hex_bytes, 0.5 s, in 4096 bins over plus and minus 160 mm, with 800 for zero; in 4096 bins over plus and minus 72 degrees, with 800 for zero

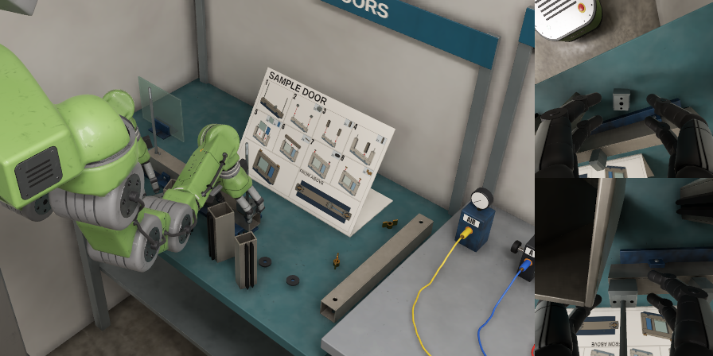R -56 1277 1412, 18 96 20, -74 0 68, 67, tips 18 -42 146, 18 41 147, -18 42 146, -18 -42 146. L -309 1271 1497, 15 99 6, -40 0 92, 62, tips 18 39 147, 18 -39 146, -18 -39 146, -18 39 146. Base. Camera 2121, 1 64 77, 100 -1 0

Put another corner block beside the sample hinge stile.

8446F03C57FA81487072480080080080080080080080080080080E8078317C591F8027B4802812800800800800800800800800800800800800800800800
